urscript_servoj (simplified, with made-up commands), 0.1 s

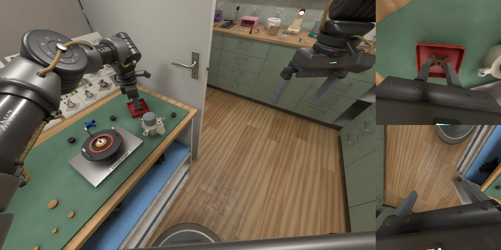R joints -29 140 53 117 -77 42 157, 425 -318 1125, 0 0 -100, 0 100 0, 110. L joints 104 3 -137 44 -65 43 -119, 694 216 907, 0 0 -100, -95 -30 0, 36. Torso joints 666. Camera 130 -5 1361, 67 -4 -74, -6 -100 0
right: servoj([-0.5058, 2.4468, 0.9199, 2.0473, -1.3362, 0.7303, 2.7442])
right: rq_move(0)
left: servoj([1.8189, 0.0574, -2.3941, 0.7602, -1.1384, 0.7420, -2.0694])
left: rq_move(173)
set_torso([0.666])

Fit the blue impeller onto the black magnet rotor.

right: servoj([-0.5060, 2.4504, 0.9223, 2.0478, -1.3354, 0.7316, 2.7485])
left: servoj([1.8902, 0.1563, -2.3373, 0.8984, -1.1780, 0.6823, -2.0554])
